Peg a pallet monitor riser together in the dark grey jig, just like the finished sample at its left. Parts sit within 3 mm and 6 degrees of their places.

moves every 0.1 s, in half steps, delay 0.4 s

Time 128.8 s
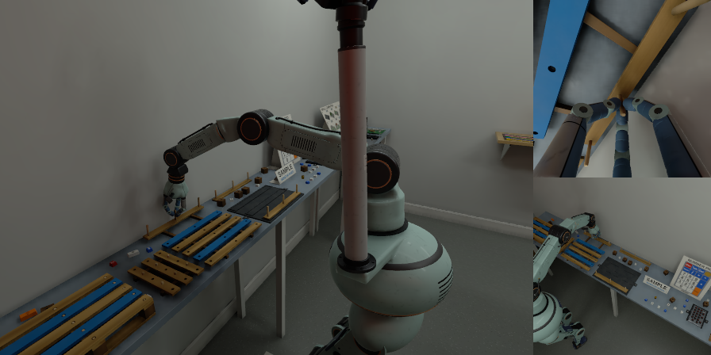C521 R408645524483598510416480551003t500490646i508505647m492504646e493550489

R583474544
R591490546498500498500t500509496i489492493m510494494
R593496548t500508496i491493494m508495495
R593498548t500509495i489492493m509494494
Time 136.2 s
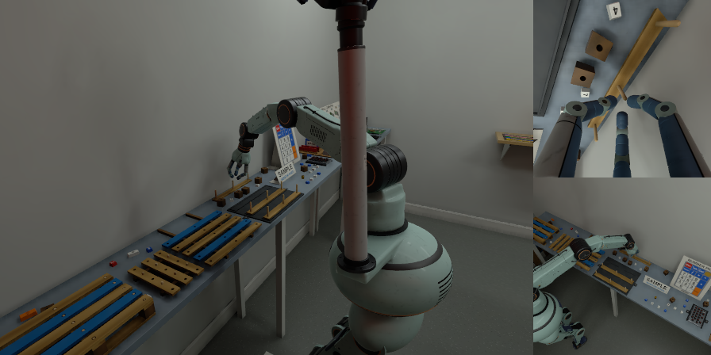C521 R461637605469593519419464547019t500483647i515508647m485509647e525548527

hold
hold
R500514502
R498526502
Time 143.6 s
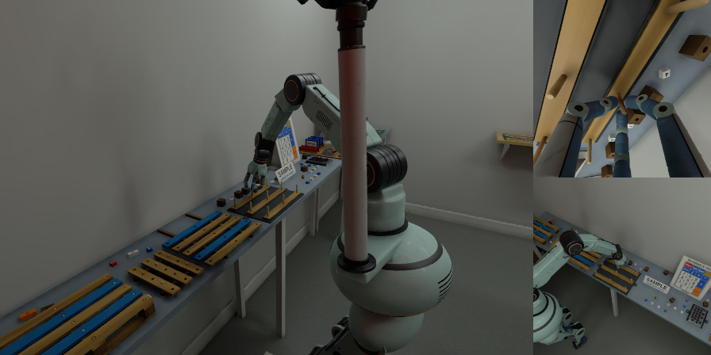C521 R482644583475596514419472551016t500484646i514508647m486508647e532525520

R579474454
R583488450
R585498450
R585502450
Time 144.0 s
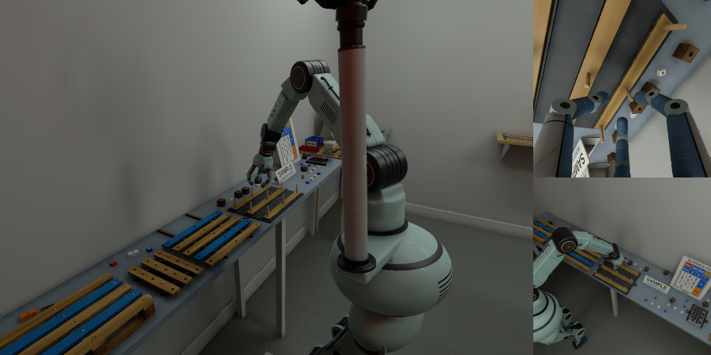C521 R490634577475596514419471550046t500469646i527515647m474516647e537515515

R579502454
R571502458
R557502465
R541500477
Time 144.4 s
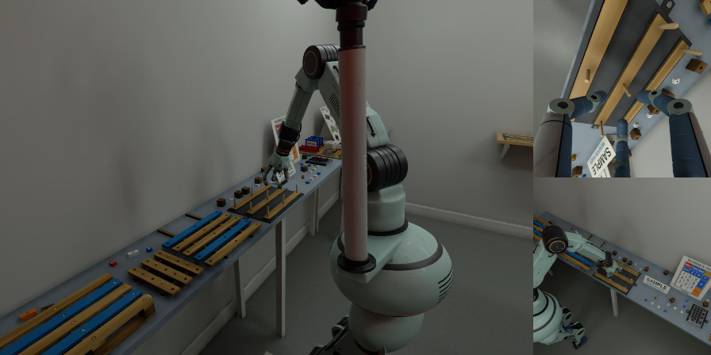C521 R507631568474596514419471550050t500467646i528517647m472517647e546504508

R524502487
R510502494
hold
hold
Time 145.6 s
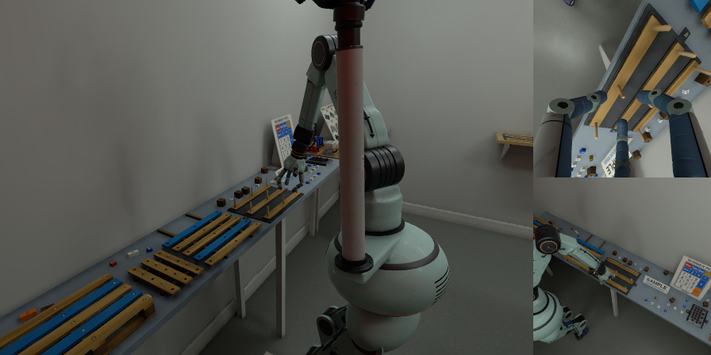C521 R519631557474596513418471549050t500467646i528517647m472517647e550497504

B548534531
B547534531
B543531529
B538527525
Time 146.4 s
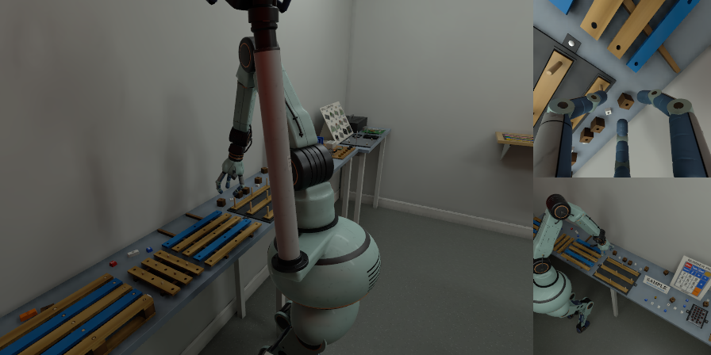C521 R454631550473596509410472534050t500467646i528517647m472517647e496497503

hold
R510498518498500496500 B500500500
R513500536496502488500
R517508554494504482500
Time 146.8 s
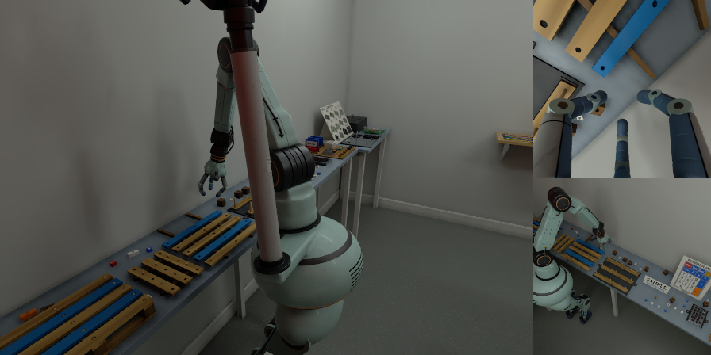C521 R440631547473596508409472530050t500467646i528517647m472517647e481497501

R523516567492504478500
R525532561493504476500
R517548546493504476500
R509544528494504482500
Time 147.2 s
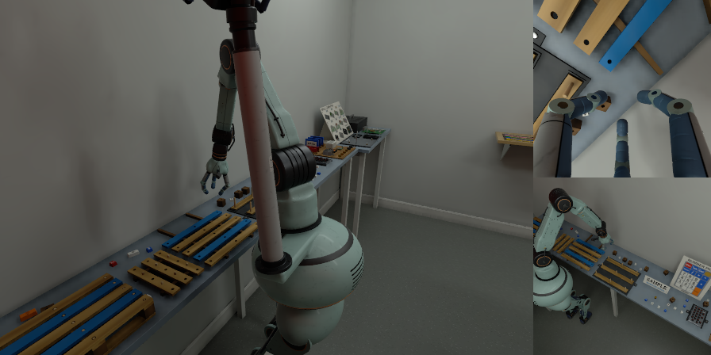C521 R443631552479598506408478532050t500467646i528517647m472517647e481498503

R506532516498502488500
R504516508
hold
R500500500
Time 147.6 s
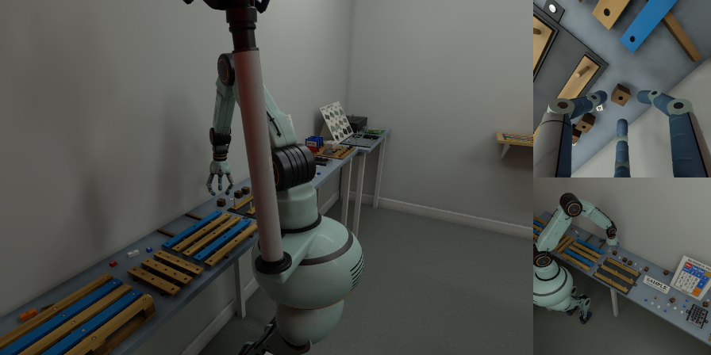C521 R448639564496600500407496535050t500467646i528517647m472517647e477508513

hold
R500504500
R498520502
R496536502
R496540502
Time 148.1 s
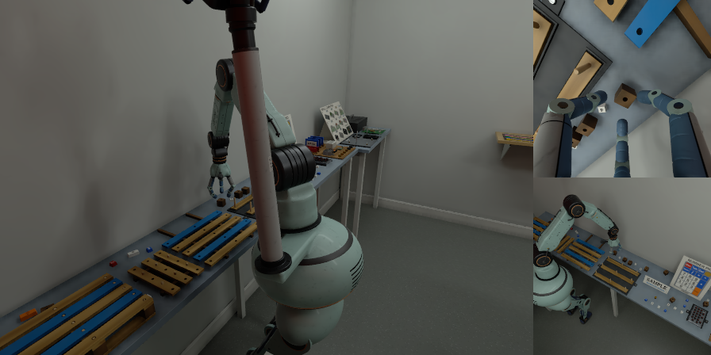C521 R449642565500600500407500536050t500467646i528517647m472517647e475512516

R498534502
R500520500
R500506498
hold
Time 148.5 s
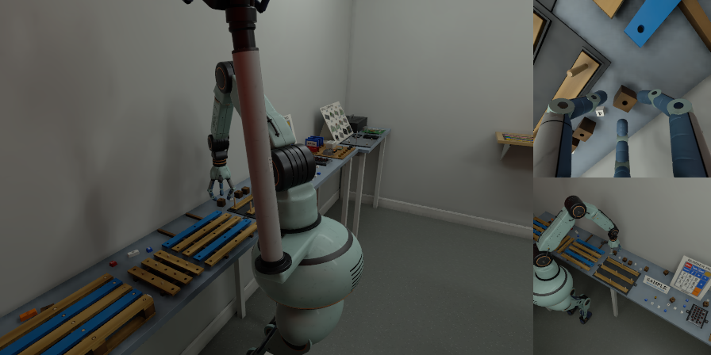C521 R448646565500600500407500536050t500467646i528517647m472517647e474515518

Rt500506500i495497500m505497500
Rt500512500i489494500m510494500
Rt500512500i489494500m510494500
Rt500502500i496498499m504497499
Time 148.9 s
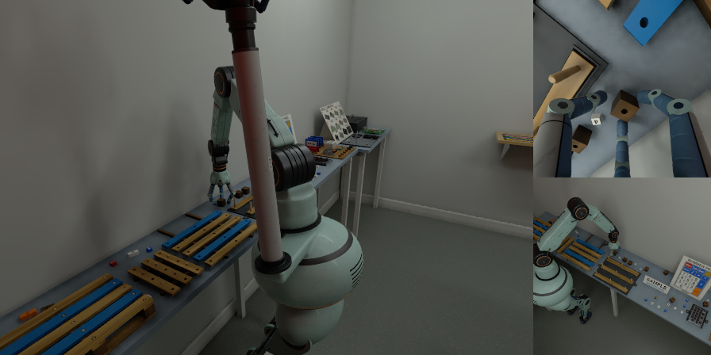C521 R448651566500600500407500536050t500467646i528517647m472517647e472518520

Rt500504498i492495496m508495496
Rt500507496i487493493m514493493
Rt500511495i484491492m517492492
hold
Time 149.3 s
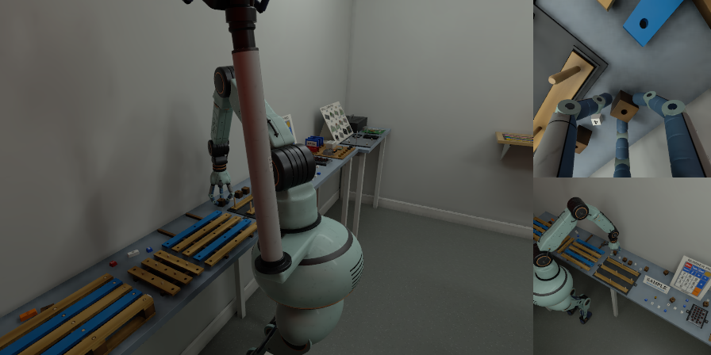C521 R448651565500600500407500536033t500477647i521512647m478513647e472518520

Ri484493493
Rt500508497i484494493
hold
hold
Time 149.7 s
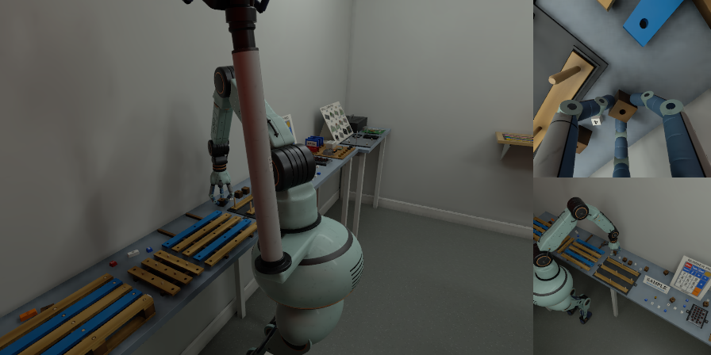C521 R448651565500600500407500536028t500480645i521510646m480510646e472518520

R502484498
R506464496500502500500
R514448490500508500500
R522436484502512502500
R533432477502514502500
R543440471500516502500
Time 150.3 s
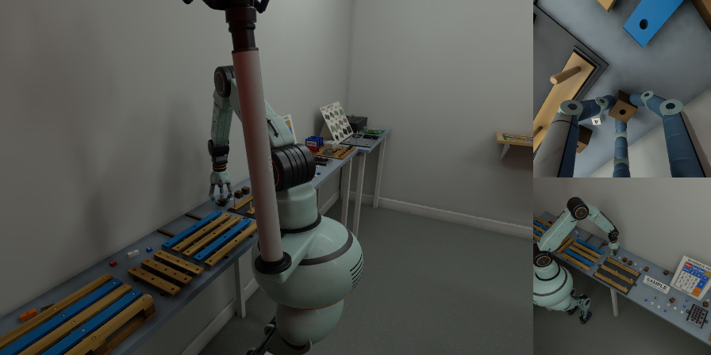C521 R448650565500600500407500536027t500480645i520510646m480510646e473517520

R549464467500514502500
R551486465500510500500
R539500473500508500500
R526502483500506500500
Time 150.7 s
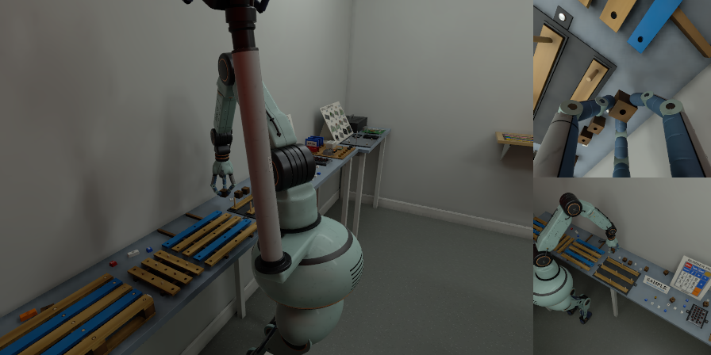C521 R453637562498600501410498543027t500480645i520510646m480510646e478506512

R514500492t500507497i483495493
R504500498
hold
hold
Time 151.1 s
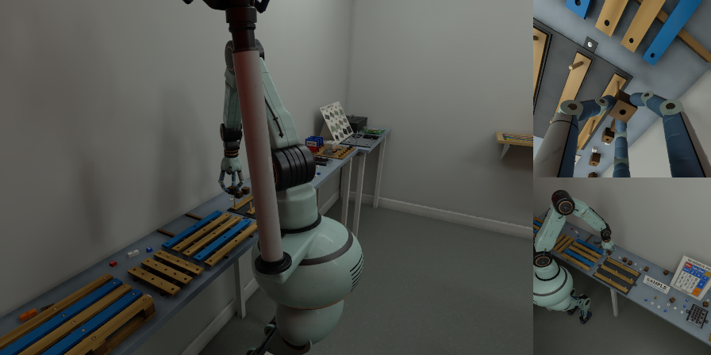C521 R463632555497600502414496551027t500480645i520510646m480510646e484499506

R498510500498498498500
R498522500498496498500
R498524500
R500518500500498500500
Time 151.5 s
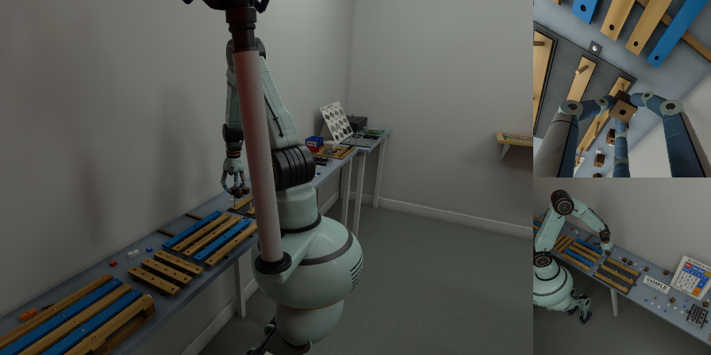C521 R465632554497600502415497552027t500480645i520510646m480510646e485498506

R500518500
R500522500
R500534500m516495493
R500544500
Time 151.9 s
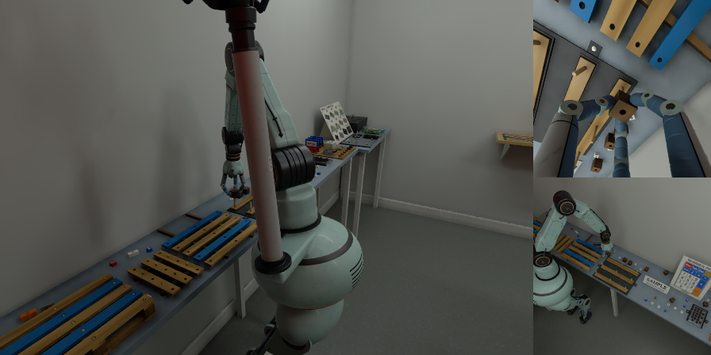C521 R464636554498600501414498550027t500480645i520510646m480510646e484500508

R500542502
R500532500
R502518498m517495493
R500506500
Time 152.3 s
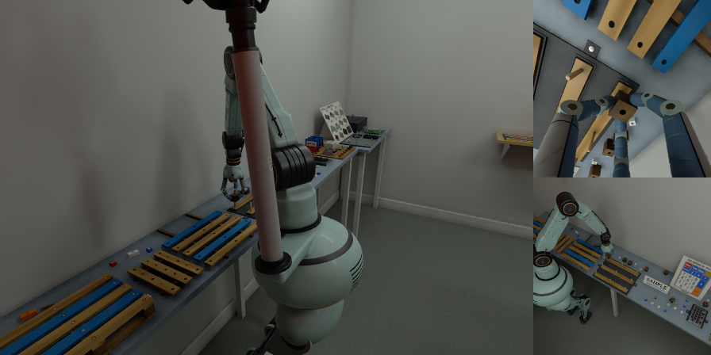C521 R464641554498600501413498550027t500480645i520510646m480510646e482504511

R500502500
Ri483494492
Rt500505498i487496495m513496495
Rt500502499i496498498m504499498
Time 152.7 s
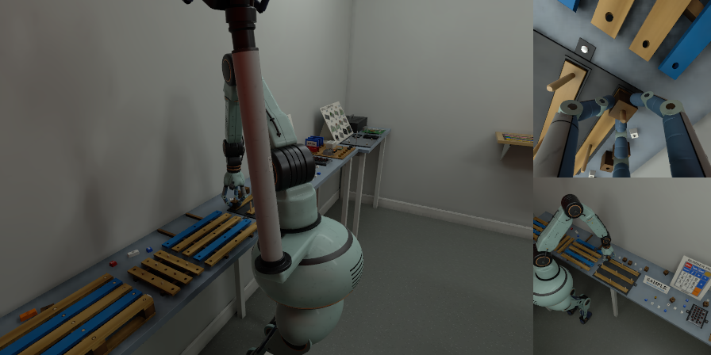C521 R464648554498600501413498550027t500480645i520510646m480510646e480508515

Rt500499500i501501500m499500500
Rt500497500i503502500m497502500
Rt500495500i504503500m496502500
R500500500t500491501i505504500m495505500
Rm496504501
Ri502502501
Rt500498501
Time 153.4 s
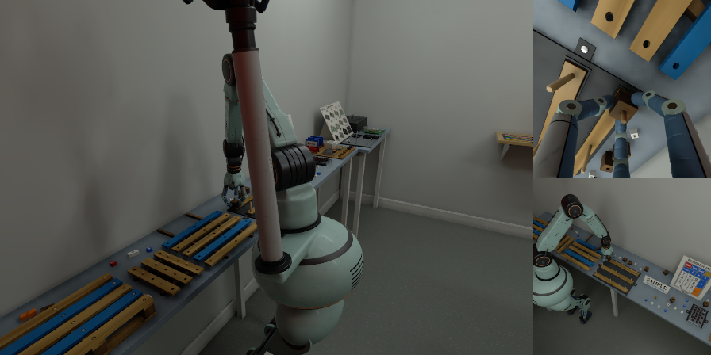C521 R464649554498600501413498550032t500478645i523511646m477511646e480508516

hold
Rt500499501
R500498500
R500494500t500497500i502502500m498502500
R500480500
R500466502500502500500t500498500m499501500
R500466506500512500500
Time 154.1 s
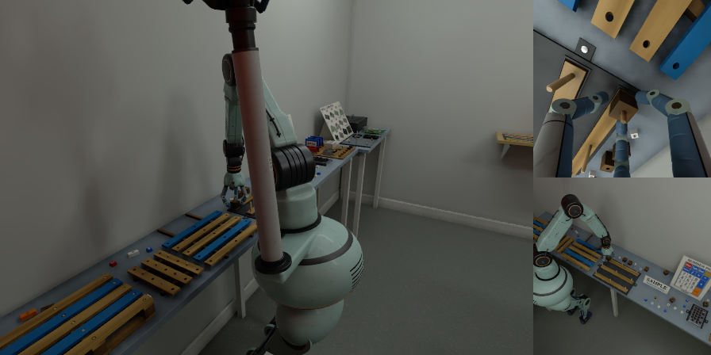C521 R464648554498600501413498550045t500470647i527515647m473515647e480508516

R500474510498524500500
R500478516498530500500
R502482520498532500500
R502484520500534500500
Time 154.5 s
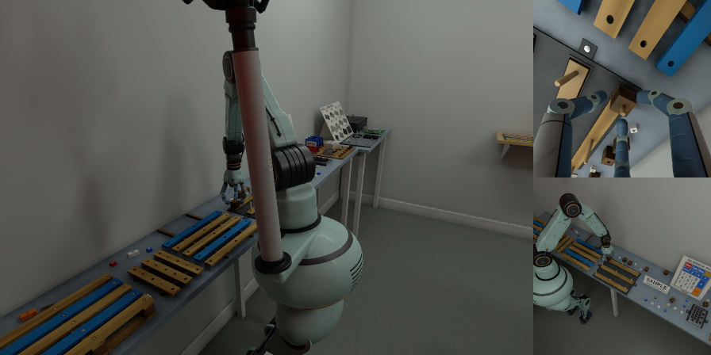C521 R464644554498600501414498550050t500467647i528517647m471517647e481505513

R500486520500534500500
R500488522500534500500
R499490526498534500500
R499494526498534500500
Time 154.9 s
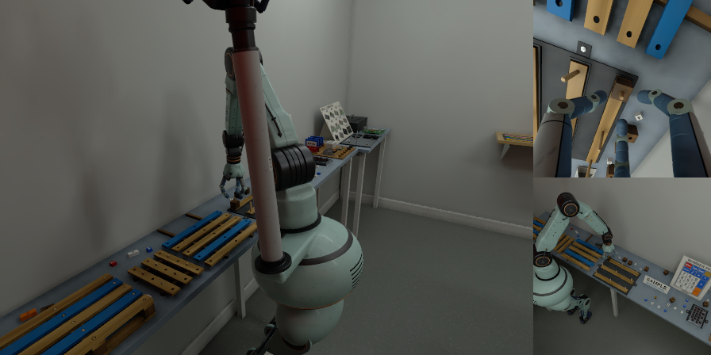C521 R464639557499600501426499567050t500467647i529517647m471516647e483504512

R501496526500532500500
R501496530500534500500
R499498530500534500500
R499500530500534500500
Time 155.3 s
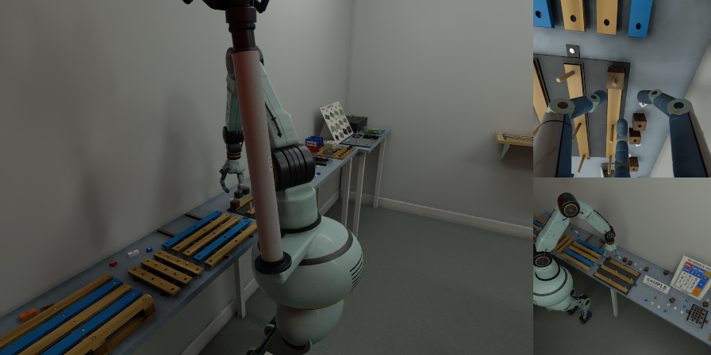C521 R464636562499600500447499584050t500467647i529517647m471516647e484504513

R501502530500532500500
R501504528500532500500
R499506528500534502500
R499506528500534502500
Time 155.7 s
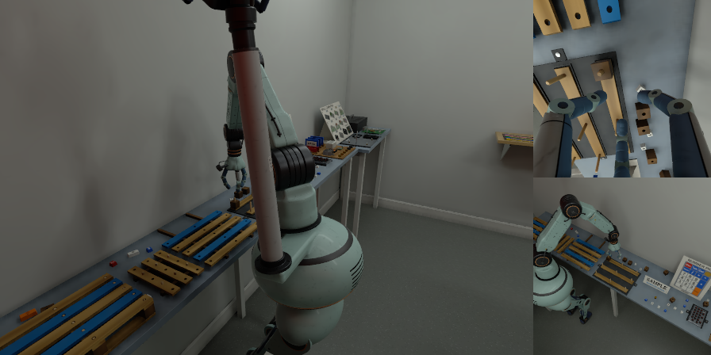C521 R464635569499600500470500595050t500467647i529517647m471516647e484506515

R499508528500534500500
R499510526500534500500
R501512526500534500500
R501514524500532500500
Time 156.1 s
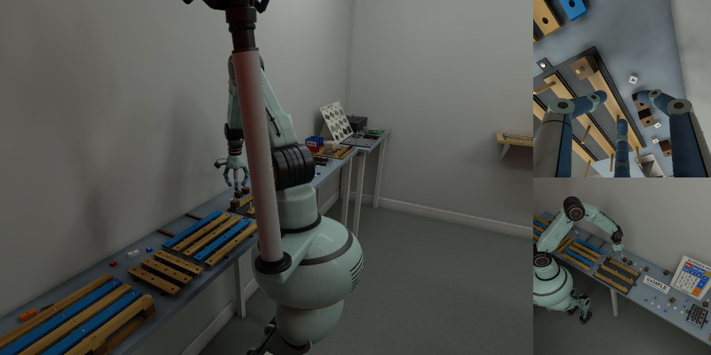C521 R465636575499600500495500600050t500467647i529517647m471516647e484509519

R499514524500532500500
R500514522500530500500
R500514518500526500500
R500512512500520500500
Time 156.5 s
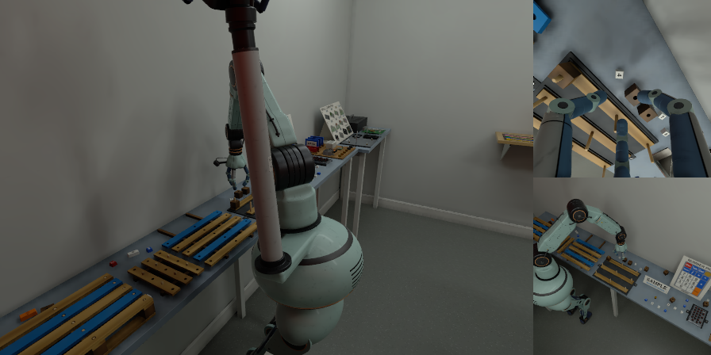C521 R465638581500600500522500598050t500467647i529517647m471516647e484513523

R500508508502514500500
R500504506
hold
hold
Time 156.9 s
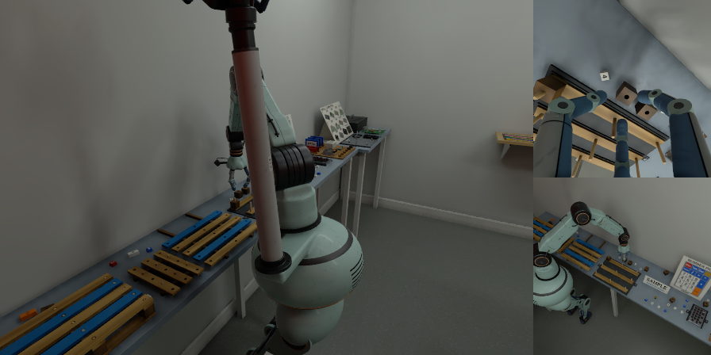C521 R465642586500600500543501590050t500467647i529517647m471516647e484518527

hold
R500518500
R500536500
R498542500498498500500
R498534500
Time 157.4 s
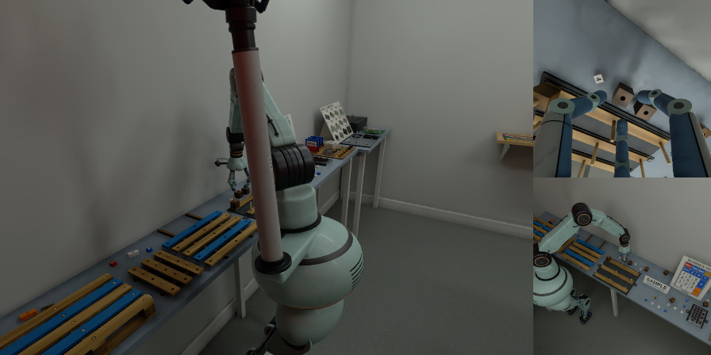C521 R465643587500600500549500587050t500467647i529517647m471516647e484519527

R500520500500500500500
hold
hold
Rt500507500i495497500m505497500
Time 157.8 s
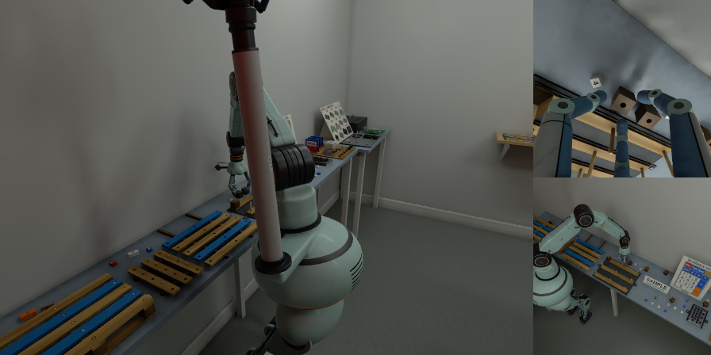C521 R464649587500600500548500588050t500467647i529517647m471516647e483523530

Rt500513500i489494500m511494500
Rt500513500i489494500m511494500
Rt500503499i496497499m504498499
Rt500505497i492495496m508495496
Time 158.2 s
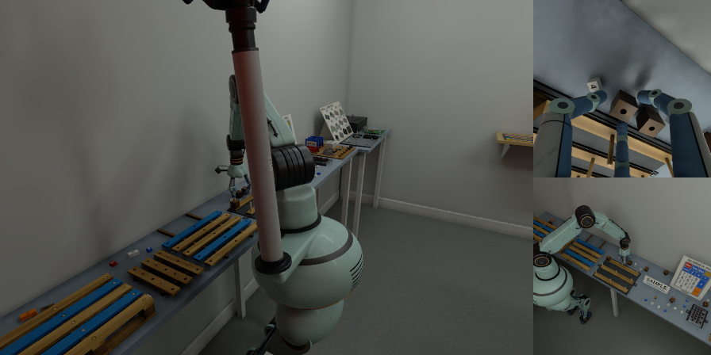C521 R464652587500600500548500588050t500467647i529517647m472516647e482525531

Rt500508495i486492492m514493492
Rt500511495i483492492m516491492
hold
Rm516493493
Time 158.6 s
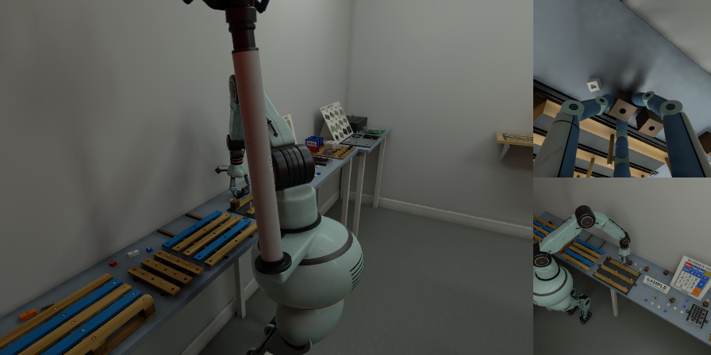C521 R464651587500600500548500588032t500478647i522512647m478512647e482525531

Rt500506498m517495493
Rt500503499i483495493m518497493
R500498498
R502484494i483496493m518498493
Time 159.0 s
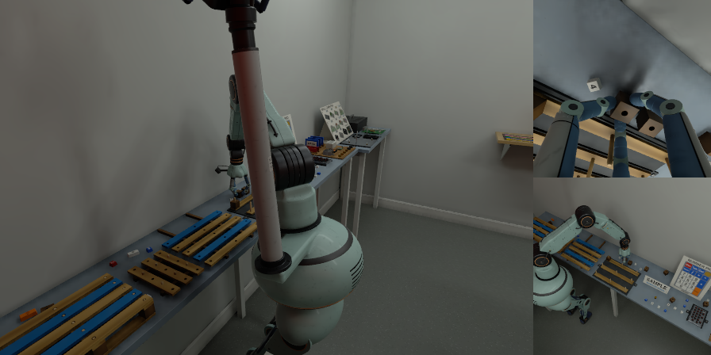C521 R464652587500600500548500588024t500484643i520509646m479508645e482525531

R504466486502500498500
R513452468504502498500i482496492
R517446452504502498500i482497492
R523444441504502496500m518498492
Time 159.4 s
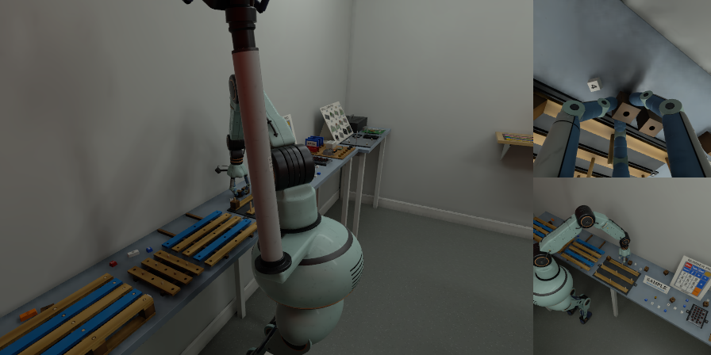C521 R464651587500600500548500588024t500484644i520508646m480508645e482524531

R526446431504502496500t500502499
R528458421504502496500
R532476415504502496500i482498492m518499492
R532488411504502496500
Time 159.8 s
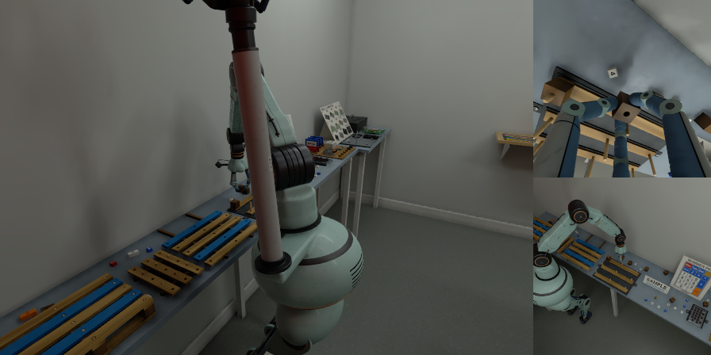C521 R467642580501600502549497587024t500484643i520509646m480508645e484514523

R532496413504502496500t500501500m518499493
R530500421504500496500
R524502433502500496500
R517502450502502498500i481498492m519498492
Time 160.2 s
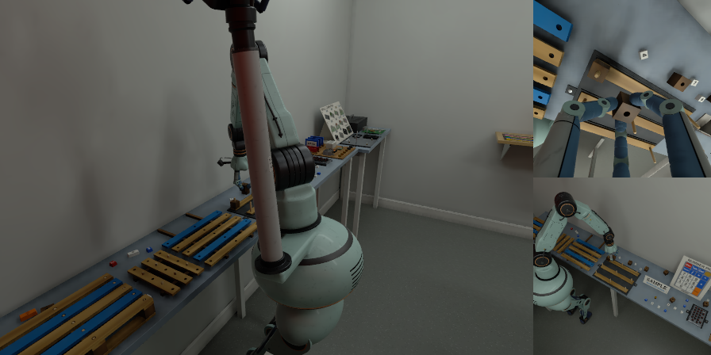C521 R474633561504600507550492586024t500484643i521509646m480509645e487500510

R513500466
R506500484
R502500496498500498500t500500499m519499492
Rt500499500i481499492
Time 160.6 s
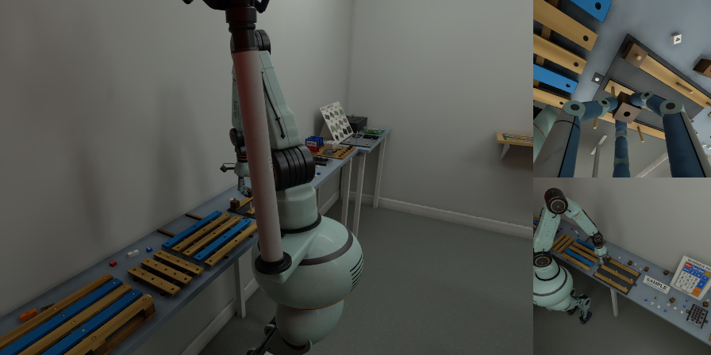C521 R480632545506599511551488585024t500484644i521509645m480510645e489493500

hold
R500502500t500505498i484494493m515493493
R500510500500502500500
R498520500498504500500
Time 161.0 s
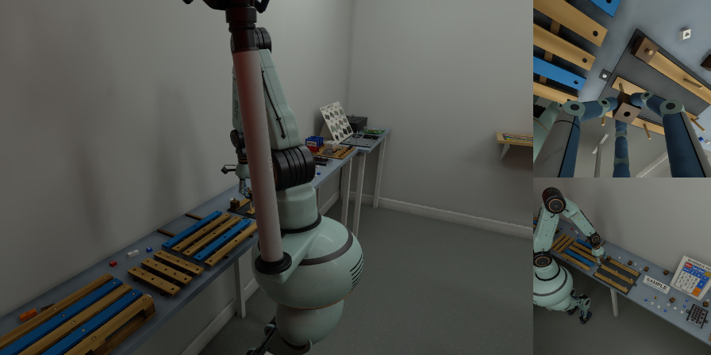C521 R482632542507599511551487585024t500484643i521509645m480510645e490492498

R498522500m516495493
R500520500m516496493
R500518500
R500522500
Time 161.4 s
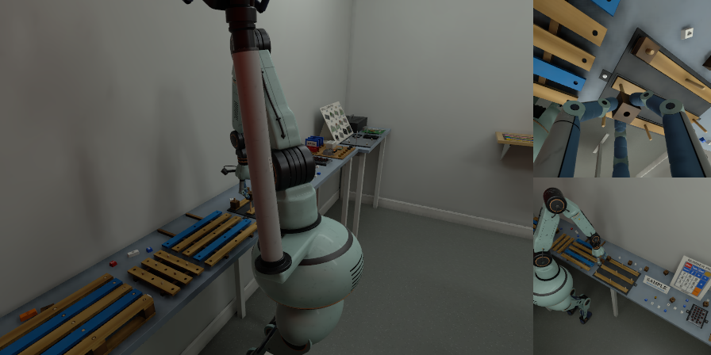C521 R482634542507599510552488585024t500485643i520509645m480508645e489493499

R500534500
R500544500
R500540500
R500534500m517497493
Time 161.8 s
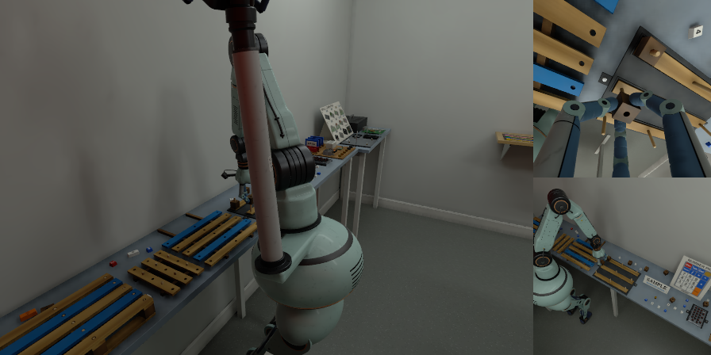C521 R481639542507599509552488584024t500485643i520509645m480508645e487495503

R500520498i484495493
hold
hold
hold
